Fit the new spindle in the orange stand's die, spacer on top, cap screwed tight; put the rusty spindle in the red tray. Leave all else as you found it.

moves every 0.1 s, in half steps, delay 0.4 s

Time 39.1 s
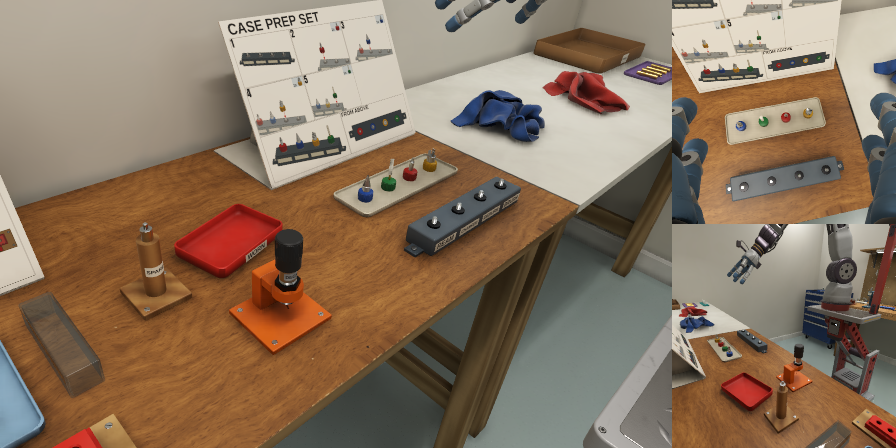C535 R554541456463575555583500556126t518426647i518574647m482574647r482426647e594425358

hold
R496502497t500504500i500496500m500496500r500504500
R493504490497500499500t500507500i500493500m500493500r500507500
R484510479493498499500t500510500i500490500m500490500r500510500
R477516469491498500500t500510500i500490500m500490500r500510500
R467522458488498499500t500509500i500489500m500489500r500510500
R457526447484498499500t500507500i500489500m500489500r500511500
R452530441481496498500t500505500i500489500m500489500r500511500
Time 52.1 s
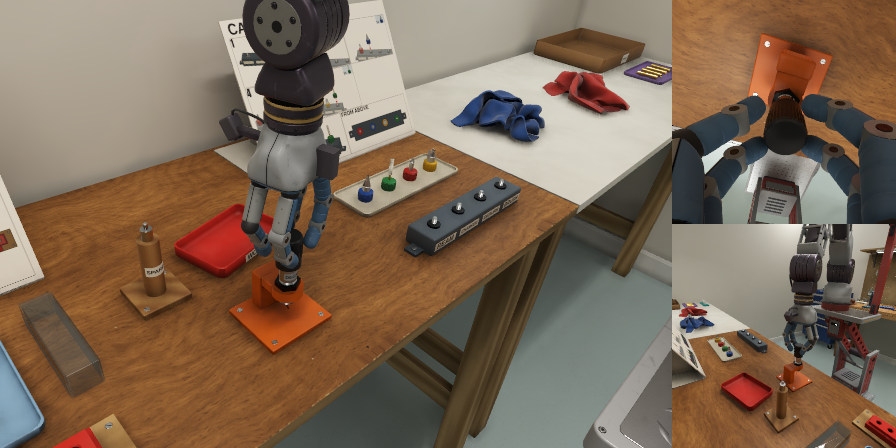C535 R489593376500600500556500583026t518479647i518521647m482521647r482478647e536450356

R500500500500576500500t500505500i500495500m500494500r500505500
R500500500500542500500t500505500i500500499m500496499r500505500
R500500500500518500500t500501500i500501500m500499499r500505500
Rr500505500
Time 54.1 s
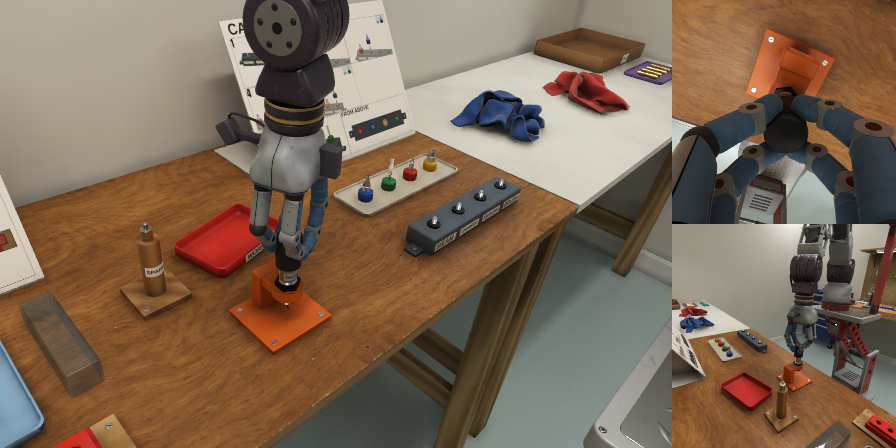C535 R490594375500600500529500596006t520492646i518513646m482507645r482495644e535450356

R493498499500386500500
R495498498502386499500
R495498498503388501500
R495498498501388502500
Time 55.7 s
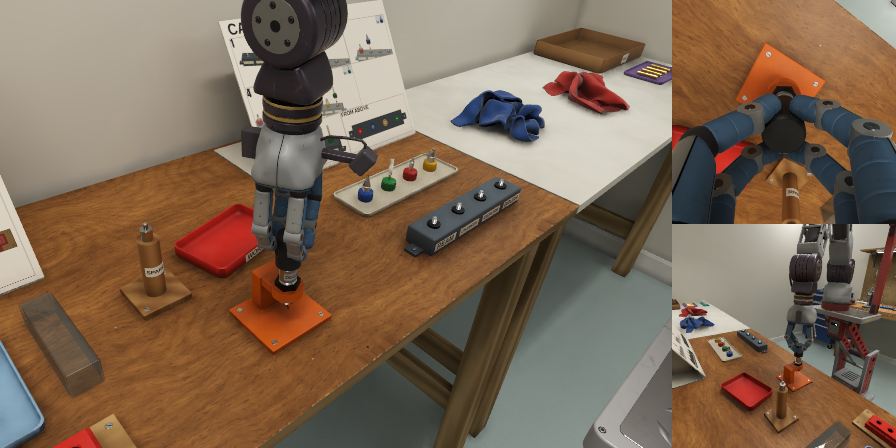C535 R489593376500600500488500401005t520491646i518512646m482505645r482494645e536450356

R500498500501434502500
R500498500501476502500
R500498500500496500500
hold
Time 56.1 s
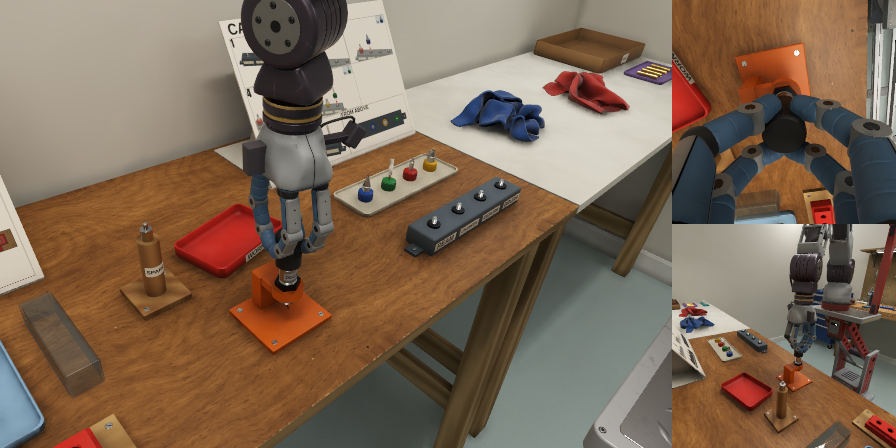C535 R489593376500600500565500424006t520491646i518512646m482505645r482494645e535450356

hold
hold
hold
hold
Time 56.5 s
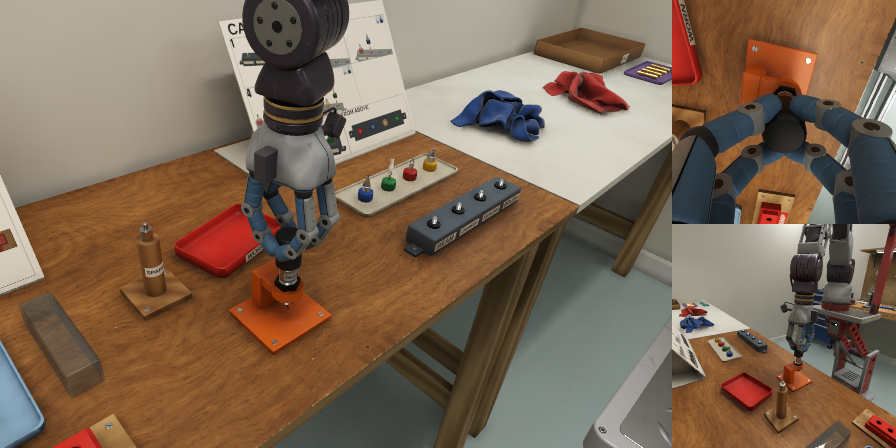C535 R489593375500600500584500446006t520491646i518512646m482505645r482494645e536449356

R500496500
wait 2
Rt499508496i500488495m500490495r500510495
Rt500501500i500499500m500499500r500501500
Rt500499500i500501500m500501500r500499500
hold
R500498500500506500500t499499499i500500499m500501499r500499499
R500498500500518500500
R500498500498554501500t499496499i500503499m500505499r500494500
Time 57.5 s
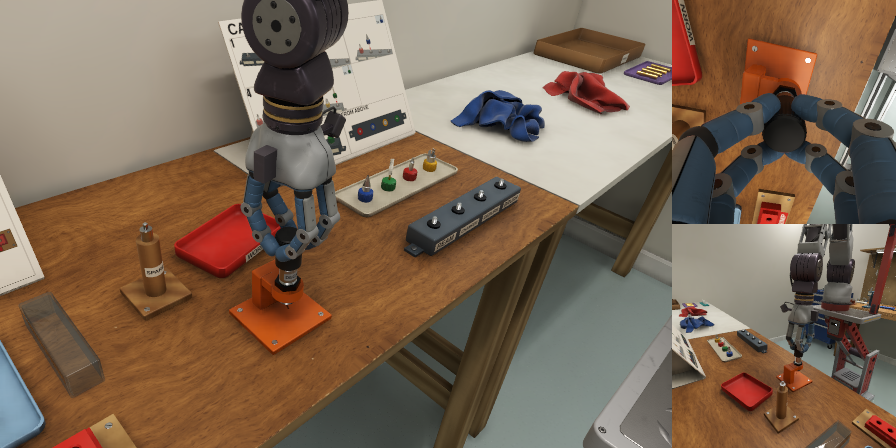C535 R489593375500600500584500446009t520490646i518514647m482507646r482493645e536449356

R501498502498590501500t499491500i500508500m500513500r500487501
R501500502500608500500t499490500i500510500m500515501r500484502
R500500500500612500500t499493500i500507500m500511501r500489501
R499500498498614501500t499498500i500501500m500504501r500496501
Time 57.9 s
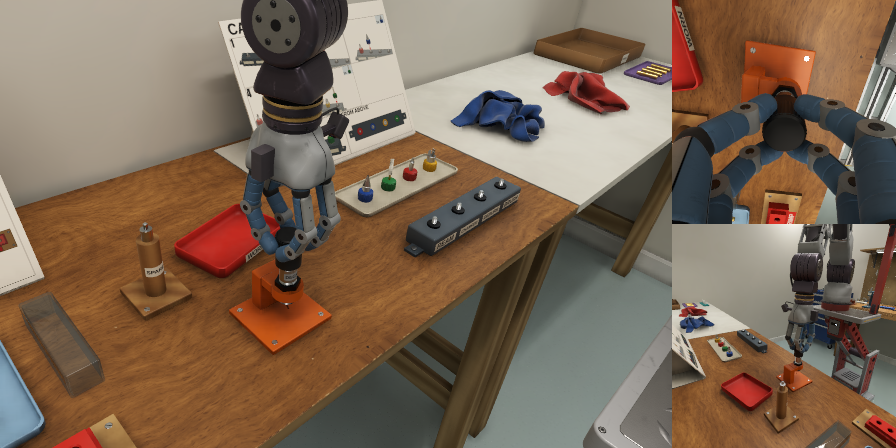C535 R489593375500600500578500437013t520487646i518516646m482509645r482492644e536449356

R500500500498614501500t500501501i500498501m500499501r500501501
R500500500498614501500i500497501
R500500500498612501500t500501500
R500500500500612500500i500498500
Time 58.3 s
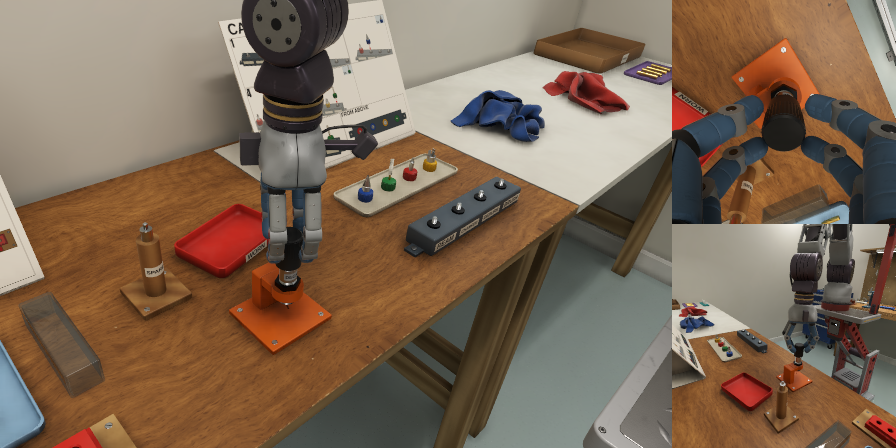C535 R489593376500600500511500401031t519477646i518524646m482522646r482477646e536449356

R500500500500614500500
R500500500498614501500
R500500500498614501500
R500500500498612501500
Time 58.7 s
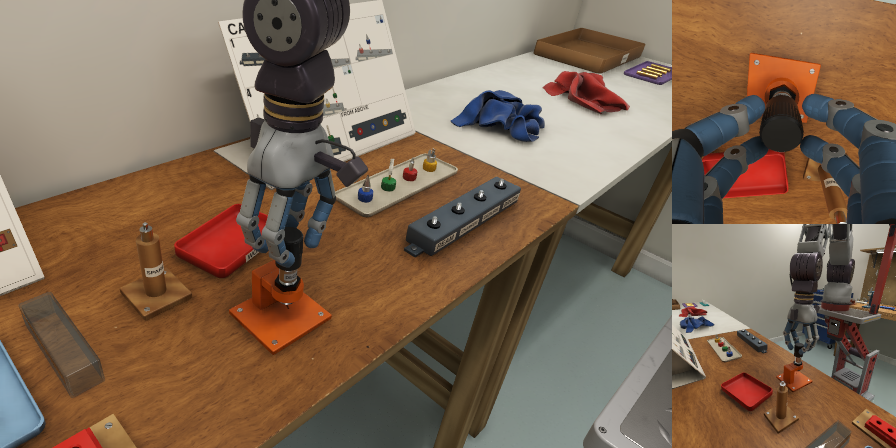C535 R489593376500600500434500425027t519479647i518522647m482521647r482479647e536449356

R500500500498612501500
R500500500498614501500
R500500500498614501500
R500500500500614500500
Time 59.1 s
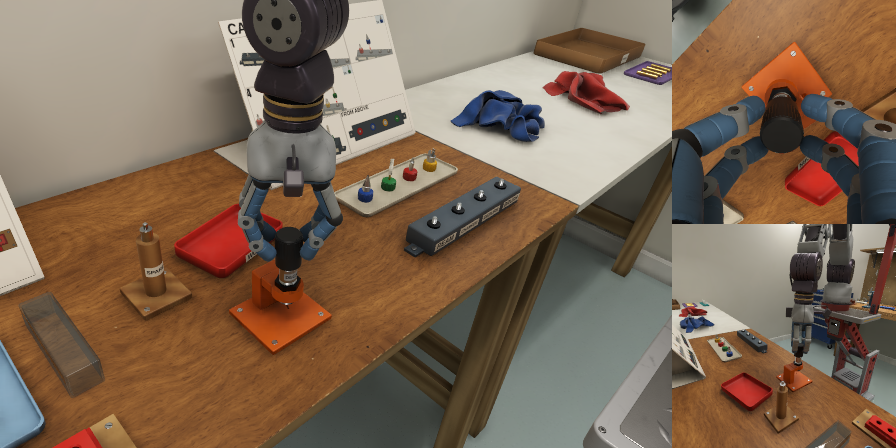C535 R489593376500600500400500499027t518479646i518521647m482521647r482479647e536449356

R500500500500612500500
R500500500498612501500
R500500500498614501500
R500500500498614501500
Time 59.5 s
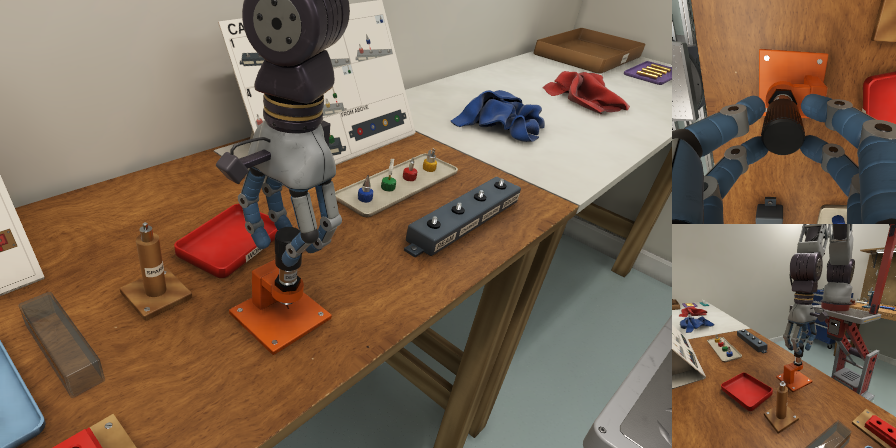C535 R489593376500600500431500573027t518479646i518521647m482521647r482479647e536449356

R500500500500612500500
R500500500500612500500
R499500498498614501500t500501501i500497500m500498500r500502500
R500500500498614501500t500504501i500494500m500495500r500506500
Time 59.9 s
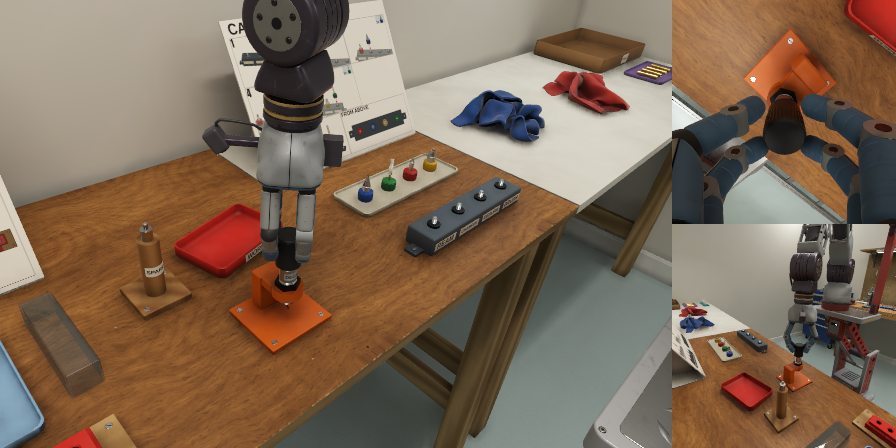C535 R489593376500600500508500600027t518479646i518521647m482521647r482479647e536449356

R500500500498614501500t500505500m500495500
R500500500500614500500t500506500i500494500m500495500r500506500
R500500500500606500500t500506500i500494500m500494500r500506500
R500500500500576500500t500506500i500499500m500494500r500506500
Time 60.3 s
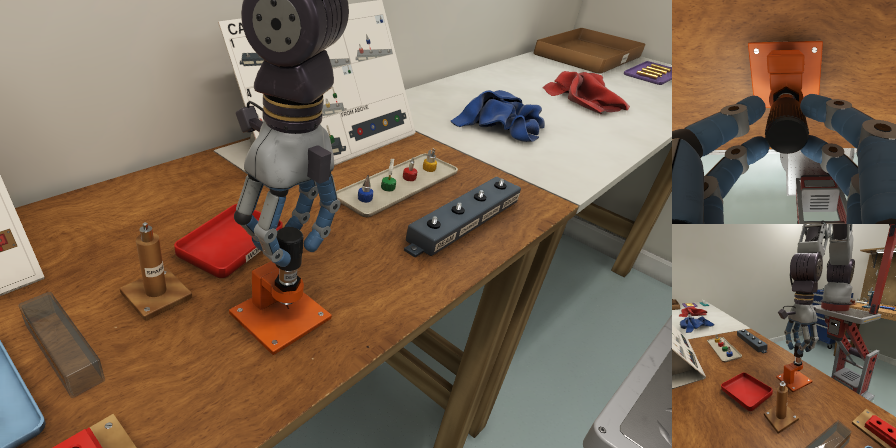C535 R489593375500600500579500562025t518479647i518520647m482520647r482480647e536449356

R502500499498542501500t500506500m500494500r500506500
R499500498500518500500t500506499m500500499r500501499
Rt500504498i500491497m500493497r500506497
R499500498500496500500t500509495i500482493m500484493r500514493
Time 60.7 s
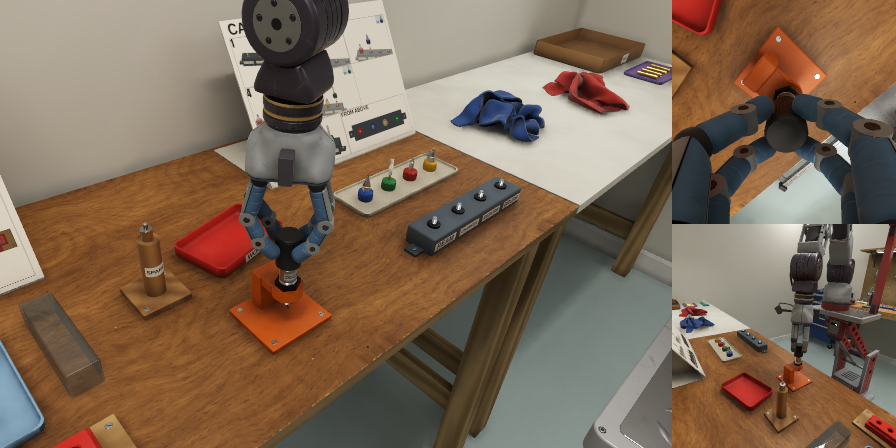C535 R489593376500600500599500489012t518486647i518514647m482514647r482487647e536449356

R502500499500488500500t500514492i500474487m500476488r500521489
R500500500500478500500t499516492i500473486m500476488r500522489
R497498499500466500500t499513494i500478489m500482491r500518492
R497498499500436500500t499511495i500481492m500484493r500516493
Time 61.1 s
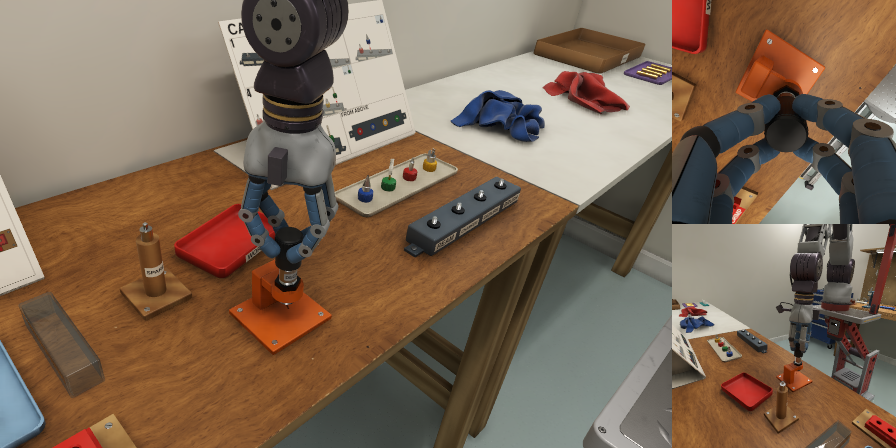C535 R489593376500600500597500476008t519490647i518514647m482512647r482490646e536449356

R498498501500404500500m500484492
R498498501500388500500t499512494i500479490m500482491r500518491
R498498501502386499500t499514493i500476488m500479489r500520489
R498498501503386501500t499515492i500475487m500478488r500521488
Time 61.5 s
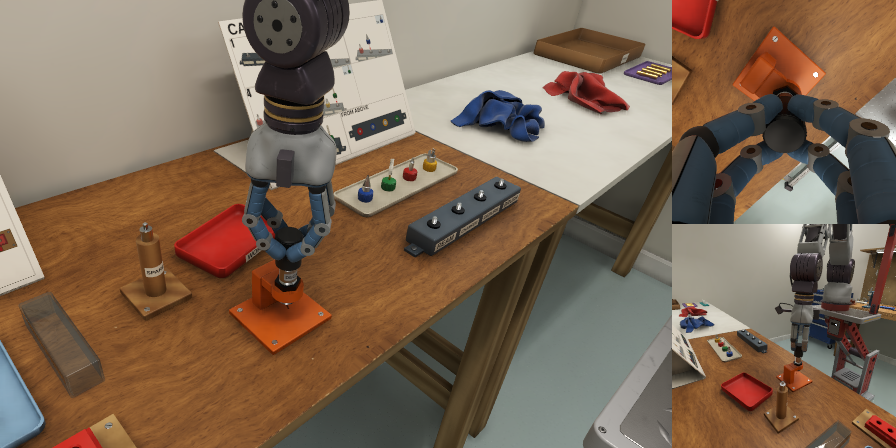C535 R489593375500600500600500497004t520492646i518511646m482508645r482493645e536449356

R498498501501386502500
R498498501500386500500t499514493
R496498500500386500500
R496498500501386502500
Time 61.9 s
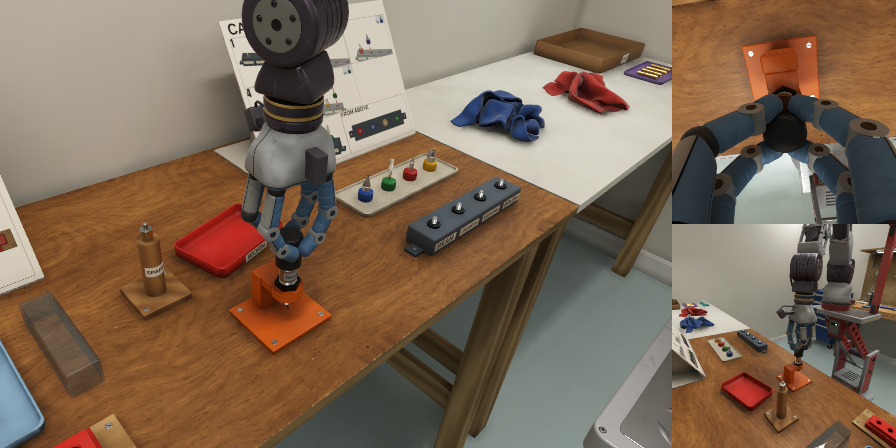C535 R490593375501600500572499569003t520492645i518511646m482509646r482493645e536449356

R496498500501386502500
R496498500503386501500
R496498500502386499500
R496498500500386500500
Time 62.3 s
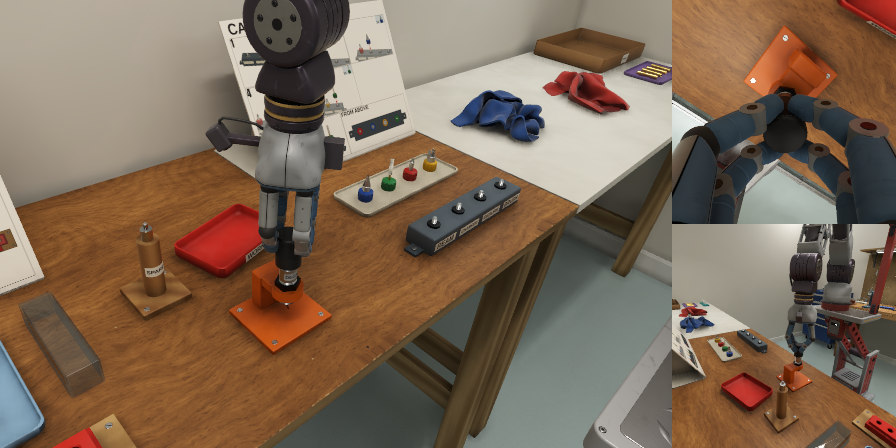C535 R490593375500600500498500600003t520493645i518511646m482509646r482493645e536449356

R496498500500386500500
R496498497501386502500
R496498497501386502500
R496498497500386500500
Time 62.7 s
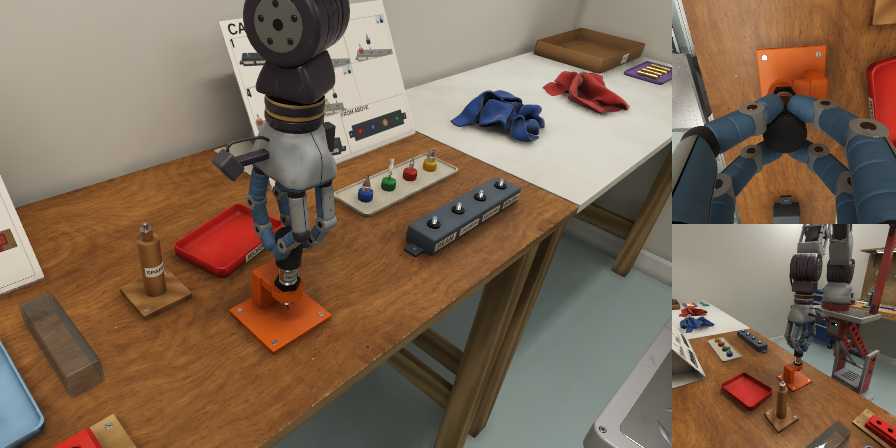C535 R490593376501600500426500567002t520493645i518511646m482508646r482492645e536449356

R496498497502386499500
R498498496500386500500
R498498496500386500500
R499498498500386500500
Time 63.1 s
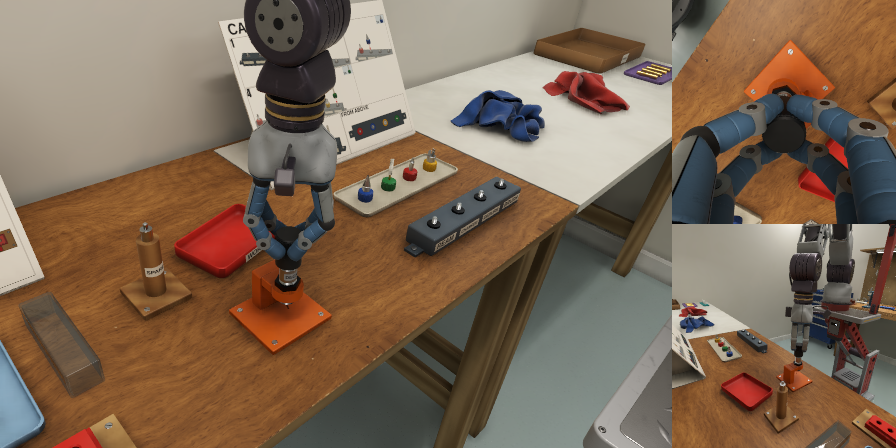C535 R490593376500600500400500491002t520492645i518510646m482508645r482492645e536449356

R499498498502386499500
R499498498502386499500
R499498498500386500500
R499498498500386500500
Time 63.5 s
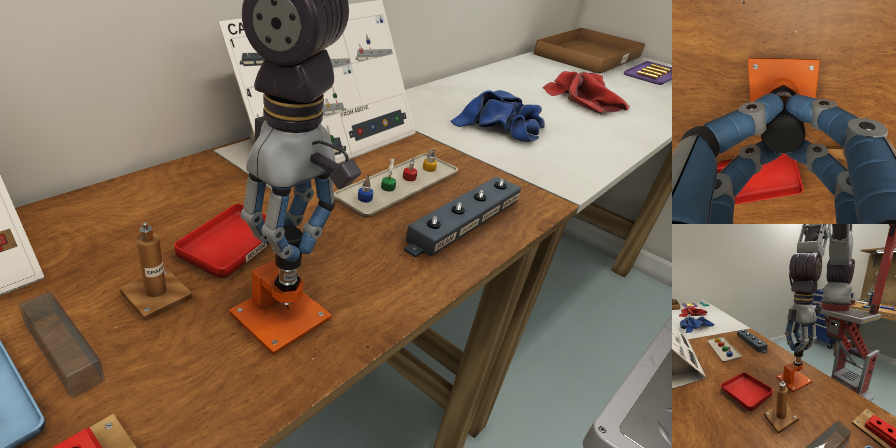C535 R489593376500600500440500420002t520492645i518510646m482507645r482491645e536449356

R499498498501386502500
R498498501501386502500
R498498501500394500500
R498498501502434499500
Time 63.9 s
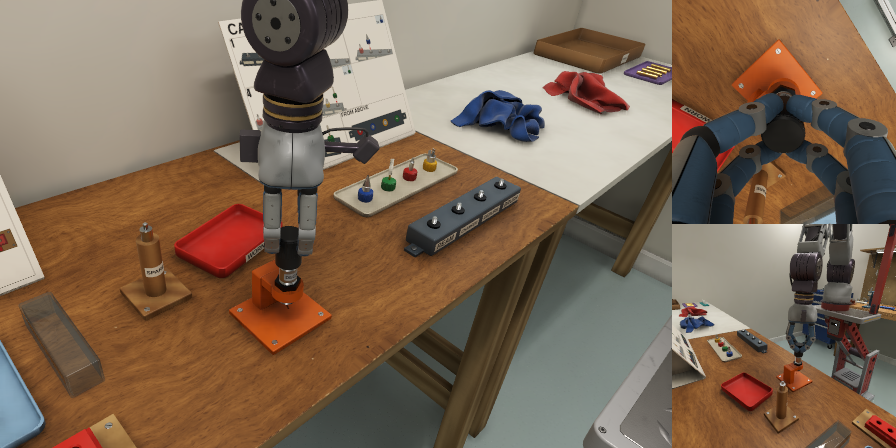C535 R489593376500600500518500402002t520492645i518510646m482507645r482492645e536449356

R497498499501474502500
hold
hold
R498498501500502500500i500477488m500480489r500522489
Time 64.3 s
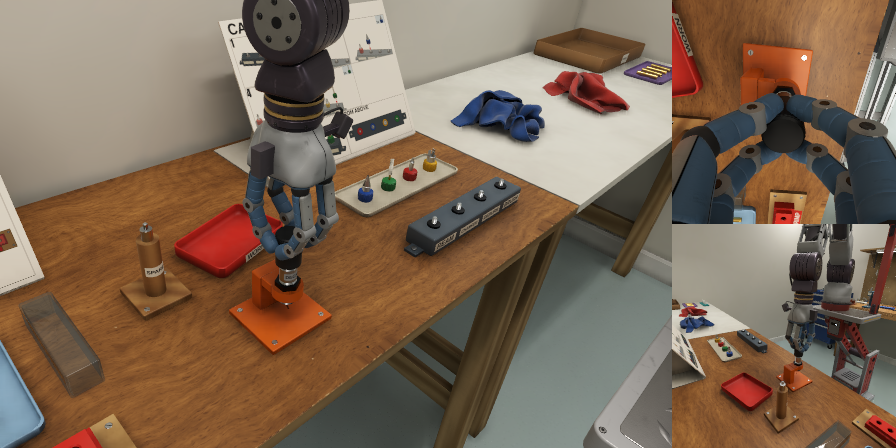C535 R490593375500600500581499442002t520492645i518510646m482507645r482492645e536449356

Rt499508496i500484492m500488493r500514493
Rt499496500i500499498m500502499r500499499
Rt499488501i500509500m500512501r500489501
R498498501500506500500t499486501i500511500m500514501r500487501
R500498500500518500500t498487501i500511501m500514502r500486502
R500500500500554500500t499495501i500508501m500507501r500493501
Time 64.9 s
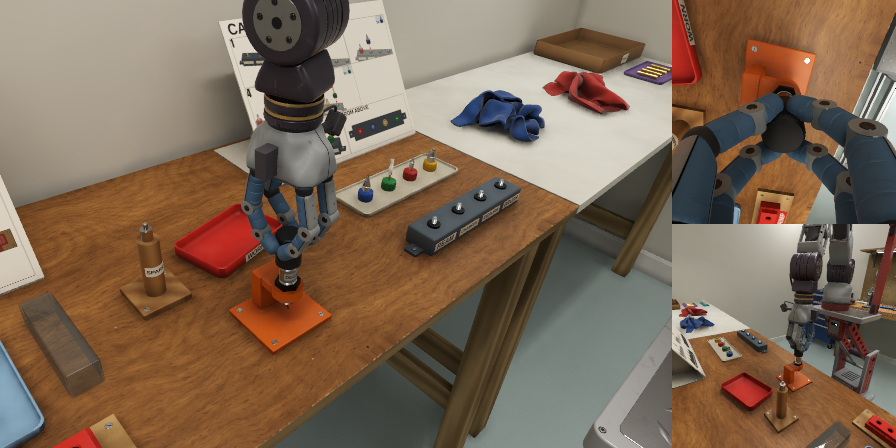C535 R490593375500600500584500446002t520492645i518510646m482507645r482492645e536449356

R502502499500592500500t499500500i500502500m500502500r500498500
R500502500498610501500i500499500m500499500r500501500
R500500500498612501500
R500500500498612501500t500501500m500499500
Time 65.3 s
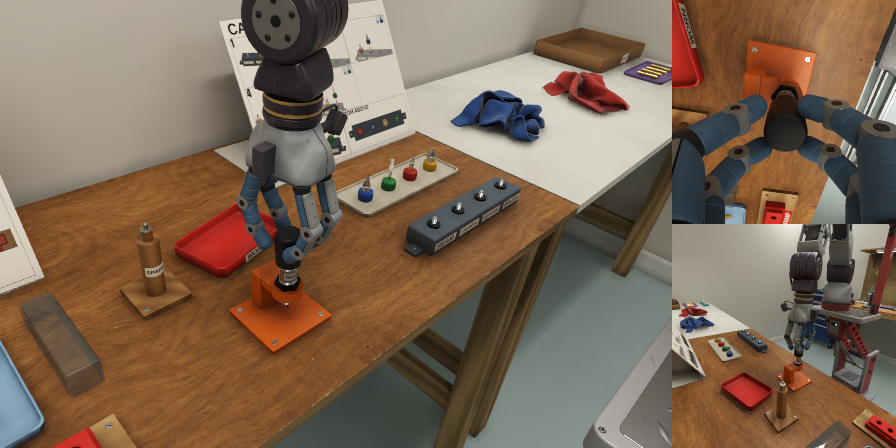C535 R489592376500600500581500441026t519479647i518520646m482520646r482480646e536449356

R500500500500614500500i500499500
R500500500500614500500
R500500500498614501500
R500500500498612501500
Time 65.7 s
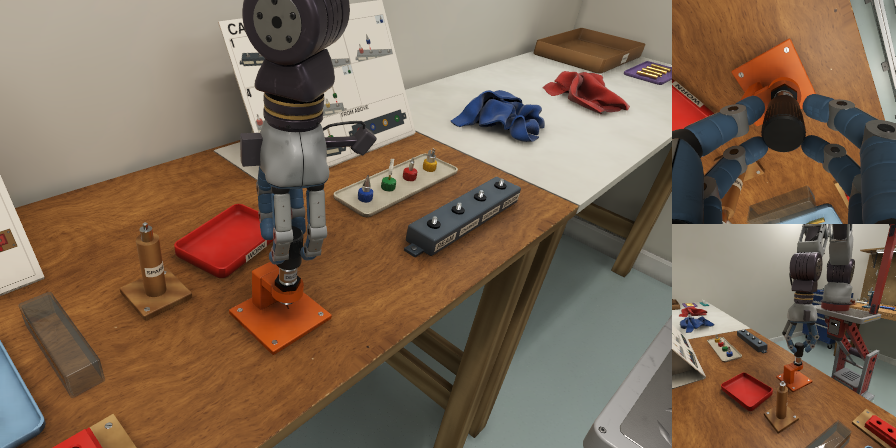C535 R489592376500600500521500402028t518478647i518522647m482522647r482478647e536449356

R500500500498612501500
R499500498500614500500
R500500500500614500500
R500500500498614501500
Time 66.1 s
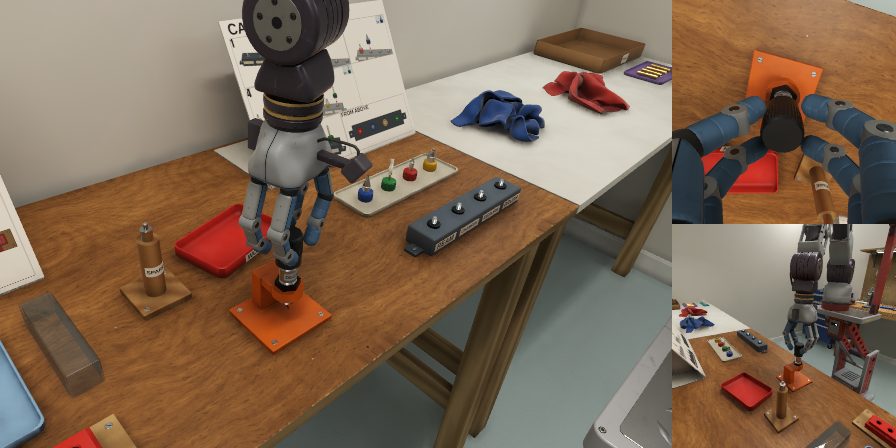C535 R489592376500600500442500419026t518479647i518521647m482521647r482479647e536449356

R500500500498612501500
R500500500498612501500
R500500500498614501500
R500500500498614501500
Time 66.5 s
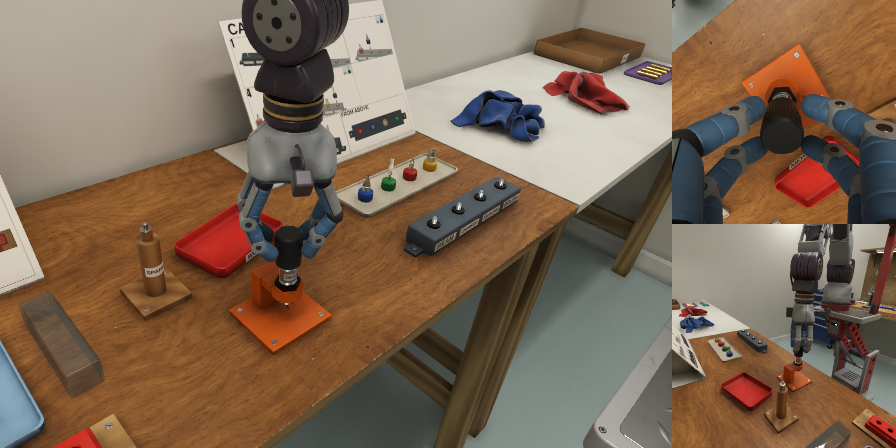C535 R489592375500600501401500488026t518479647i518521647m482521647r482479647e536449356

R500500500500612500500
R500500500500612500500
R500500500498614501500
R500500500498614501500
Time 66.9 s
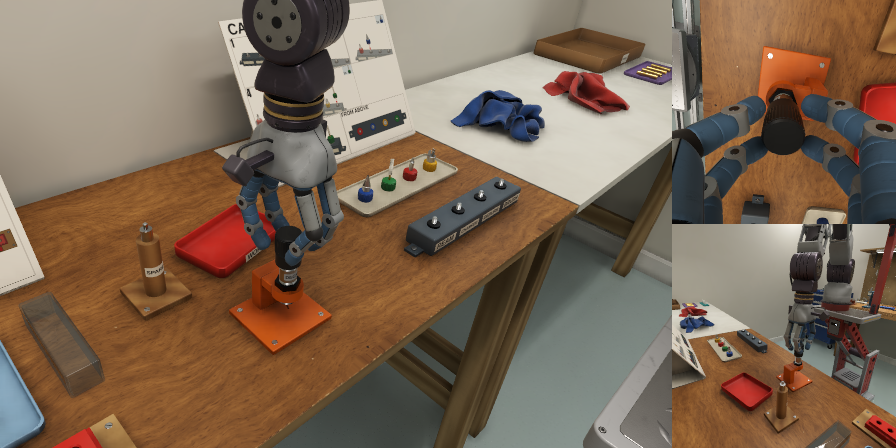C535 R489592375500600500424500565026t518479647i518521647m482521647r482479647e536449356

R500500500500614500500
R500500500500612500500
R500500500498612501500t500502500i500498500m500498500r500502500
R500500500498614501500t500505500i500495500m500495500r500505500
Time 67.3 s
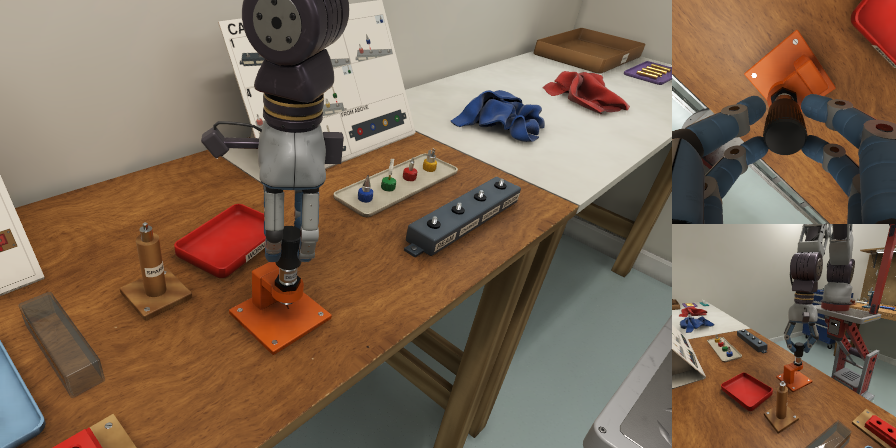C535 R489592375500600500497500600026t518479647i518521647m482521647r482479647e536449356

R500500500500614500500t500505500m500495500r500505500
R500500500500614500500t500505500i500495500m500495500r500505500
R500500500498608501500t500505500i500495500m500495500r500505500
R500500500498576501500t500505500i500495500m500495500r500505500
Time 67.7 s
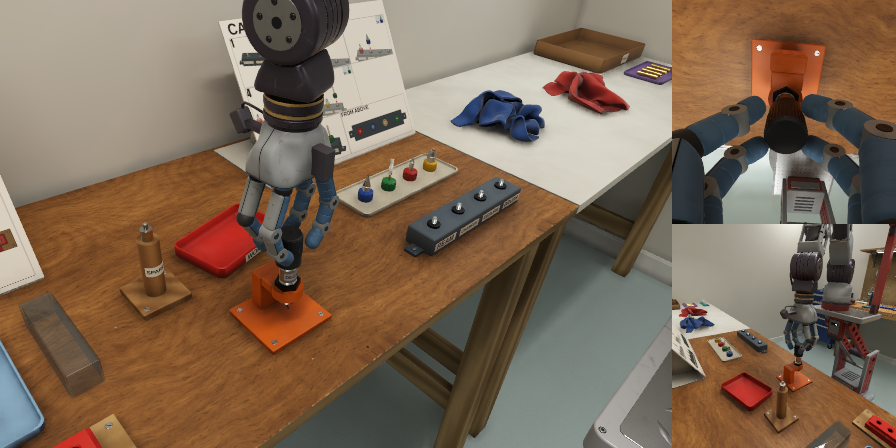C535 R489592376500600500571500570026t518479647i518521647m482521647r482479647e536449356

R500500500500542500500t500505500i500501500m500495500r500505500
R499500498500518500500t500501500i500501500m500494500r500505500
R499500498500504500500t500503499i500496499m500496499r500504499
R500500500500496500500t500508496i500486495m500488495r500511495
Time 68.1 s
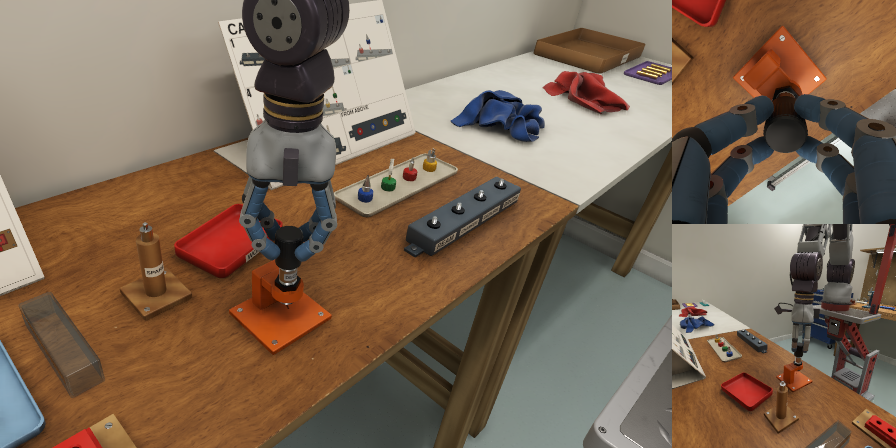C535 R489592376500600500600500495014t518486647i518515647m482516647r482485647e536449356

R500500500500488500500t500514493i500478490m500481490r500517491
R500500500500478500500t500515493i500477489m500479489r500519490
R499498498500466500500t500509496i500485494m500487494r500510495
R499496498500436500500m500489495
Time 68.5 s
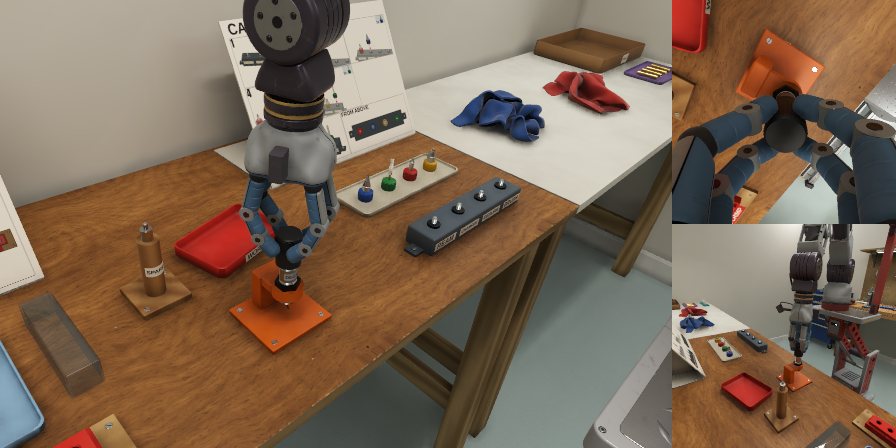C535 R489592376500600500597500476011t518488647i518515647m482512648r482489647e536449356

R498496501502406499500t499509496i500485494m500488494r500512494
R498498501502390499500t499510495i500483492m500485493r500514493
R498498501500386500500t499509496i500485493m500487494r500512494
R498496501500386500500t499510495i500483492m500485492r500514493
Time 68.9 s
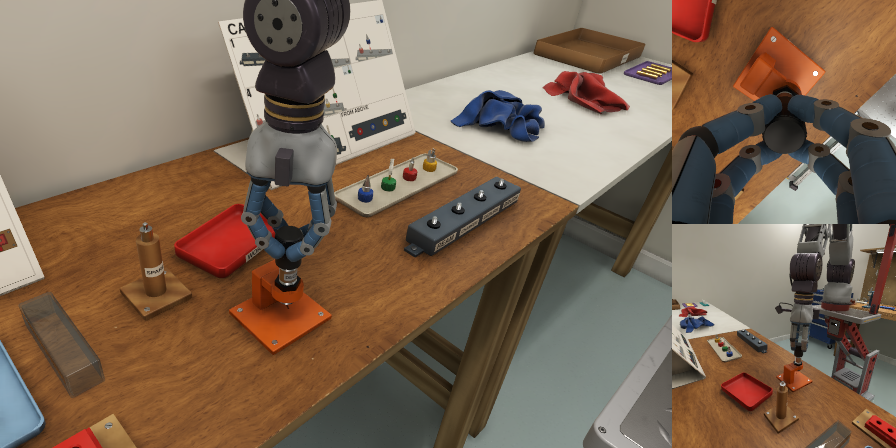C535 R490593375500600500600500491004t520491645i518511646m482509645r482492645e536449356

R498496501501386502500t499511494i500481491m500483491r500516492
R497498499501386502500t499512494i500480490r500517491
R497496499502388499500
R496496500502388499500r500517492
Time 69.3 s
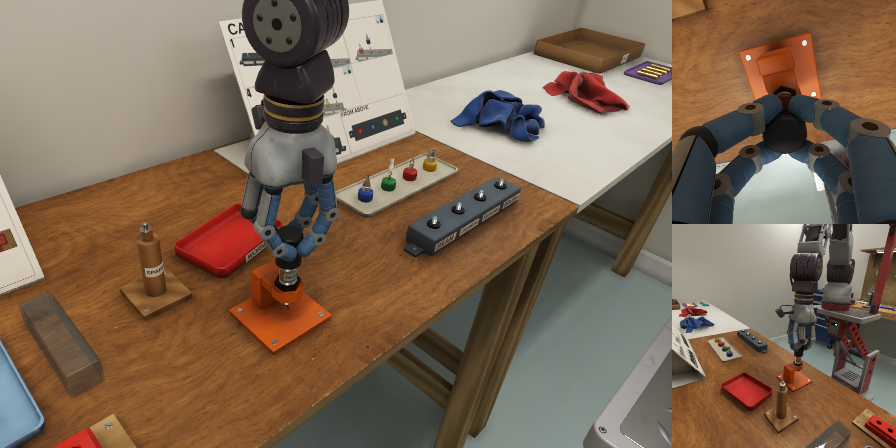C535 R490593375500600500579500561004t520491645i518511646m482509646r482492645e536449356

R496496500500386500500
R496496500500386500500
R496496500500386500500
R497496499501386502500
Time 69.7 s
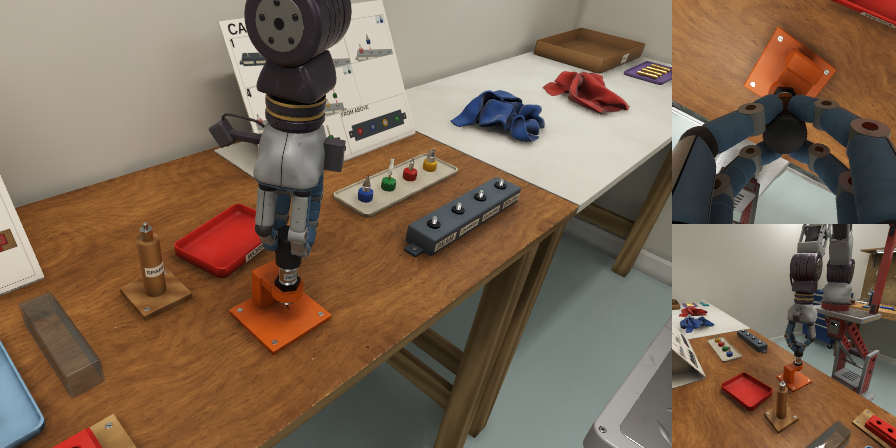C535 R490593376500600500509500600003t520492645i518511646m482509645r482492645e536449356

R497496499501386502500
R496496497502388499500
R496496497502388499500
R496498497500386500500
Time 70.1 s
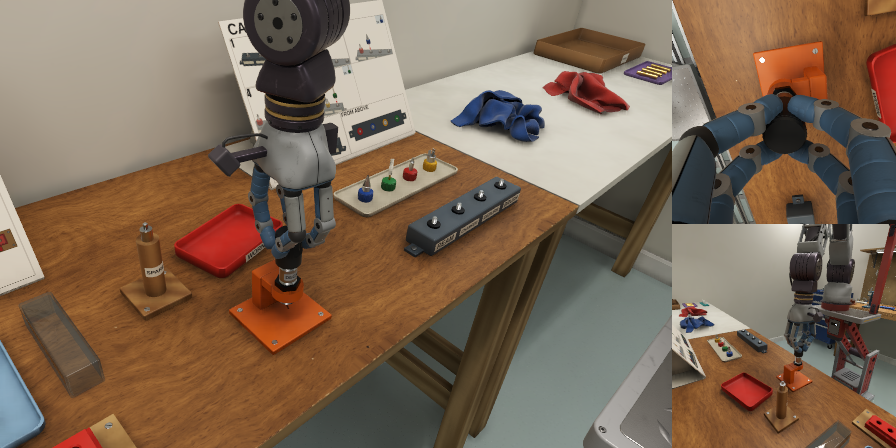C535 R490593376500600500433500574003t520492645i518511646m482508645r482492645e536449356

R496498497500386500500
R498496496500386500500
R499496498500386500500
R499498498502388499500
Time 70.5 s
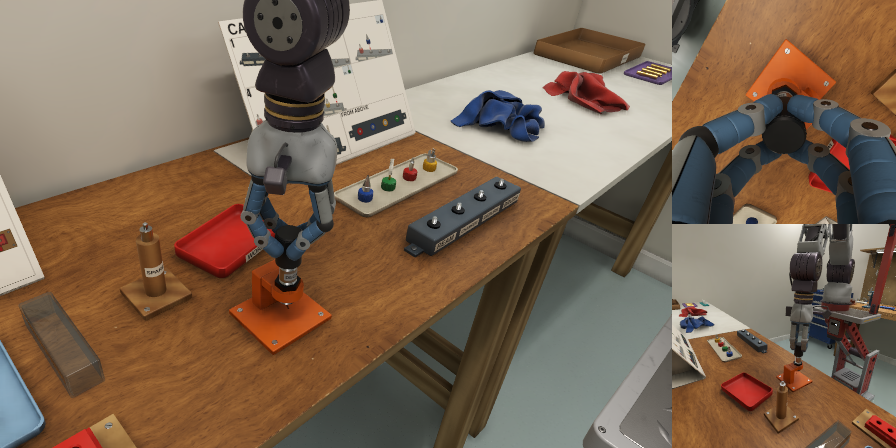C535 R490593376500600500400500501003t520492645i518511645m482508645r482492645e536449356

R499496498503388501500
R499496498500386500500
R499496498500386500500
R499494498500388500500
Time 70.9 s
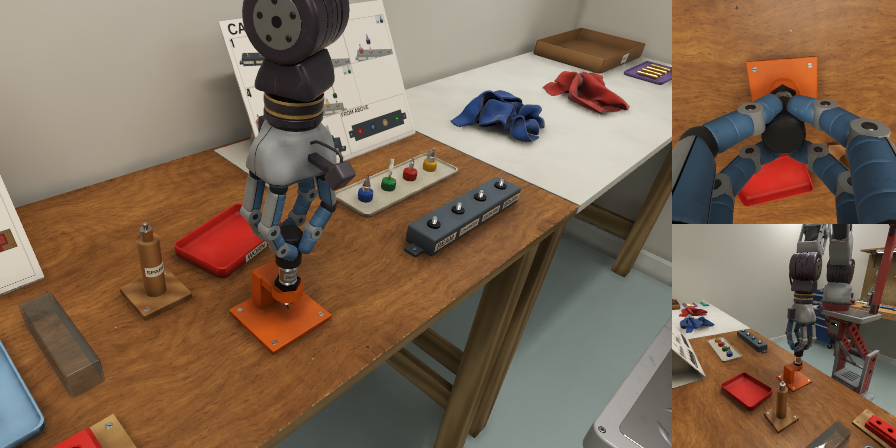C535 R489592376500600500432500427003t520492645i518510645m482508645r482492645e536449356

R499494498501388502500
R500498500502386499500
R502498499502394499500
R500498500500434500500
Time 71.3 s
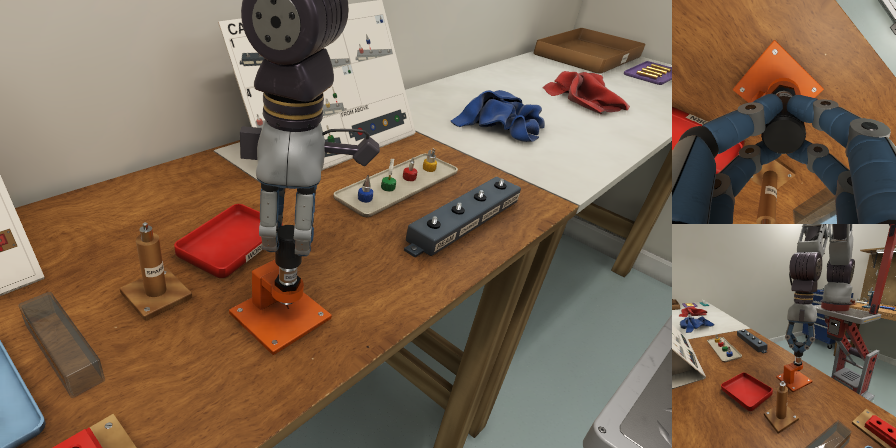C535 R489592376500600500508500400003t520492645i518510645m482508645r482492645e536449356

R500498500500474500500
R500500500t499510496i500484493m500486493r500514493
Rt499507497i500487495m500490495r500511495
hold
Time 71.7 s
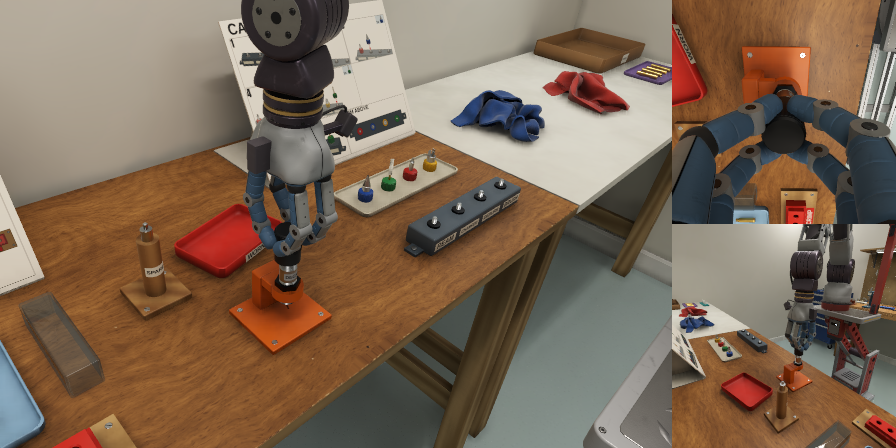C535 R489591375500600500578500437003t520492645i518510645m482508645r482492645e537448355

hold
Rm500489495
R500502500
hold
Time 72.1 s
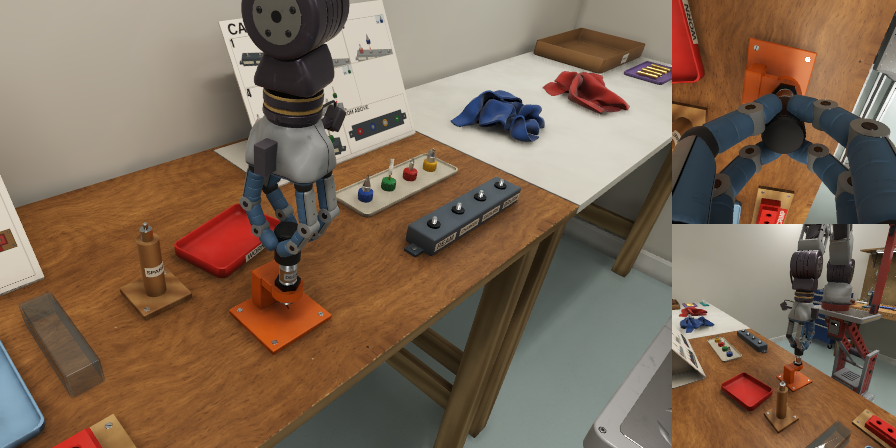C535 R489591375500600500584500446004t520491646i518511646m482508645r482492645e537448355

hold
hold
R500490500
R500478500500502500500
R496464497500506500500
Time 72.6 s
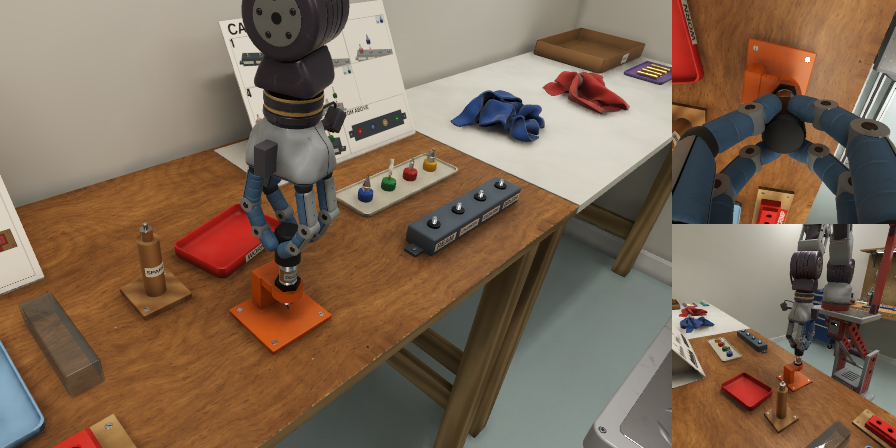C535 R489592375500600500584500446004t520491646i518511646m482508645r482492645e537449355

R489454494500512500500
R468454484500530500500
R446466475500554500500
R427482466498574501500
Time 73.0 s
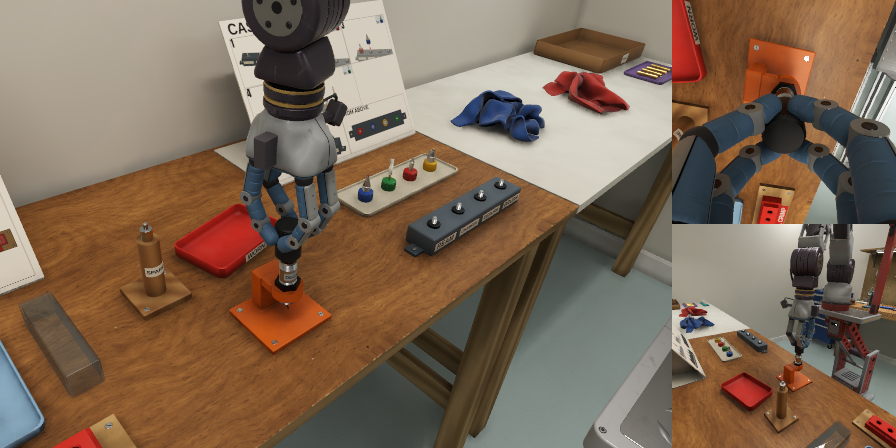C535 R489589375500600500584500445004t520491646i518511646m482508645r482492645e538447355

R420498462498586501500t499509496i500484493m500487494r500513494
R432524468498592501500t499511495i500482492m500485493r500515493
R450548477498594501500t499512494i500480490m500483491r500517491
R470570488498596501500
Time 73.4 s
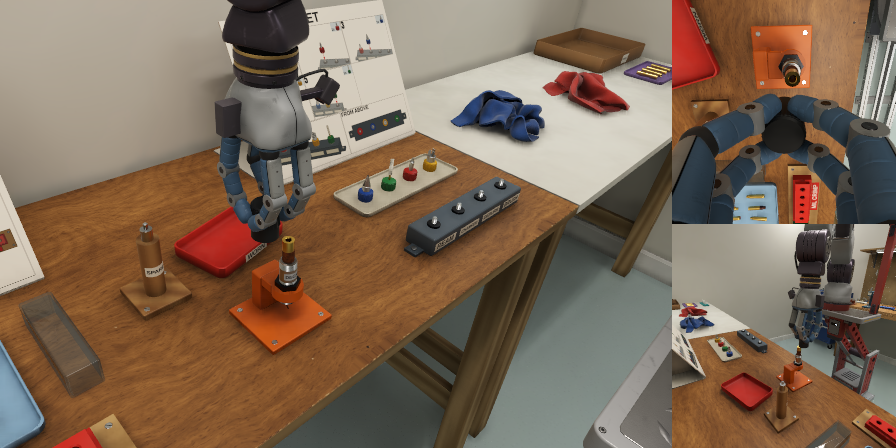C535 R481580371500600500564500423004t520491646i518511646m482508645r482492645e540445351

R483584492500598500500
R489592494500598500500
R489592494498596501500
R492586497499588503500
